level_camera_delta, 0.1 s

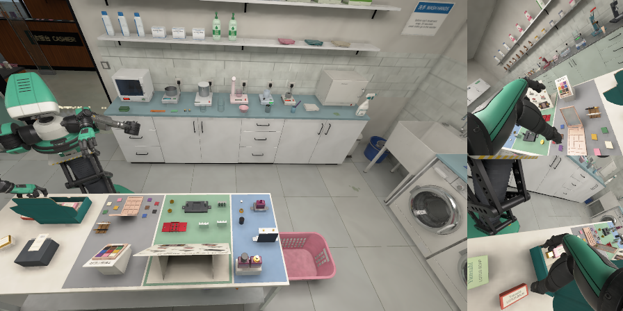R -1157 1049 675, -6 99 -15, 72 14 68, 82, tips 15 -2 124, 24 95 126, 7 95 126, -10 40 66, -22 39 60. L -756 761 783, 17 91 -39, -36 42 83, 96, tips 15 12 123, 23 -106 124, 6 -106 125, -10 -40 66, -21 -39 60. Base. Camera 2032, 3 69 73, 100 -5 0

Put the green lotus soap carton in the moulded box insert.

R457510509500468492501t500500500i500500500m500500500r500500499l500500500 L500500500500500500500t500500500i500500500m500500500r501500500l500500500 B500500500
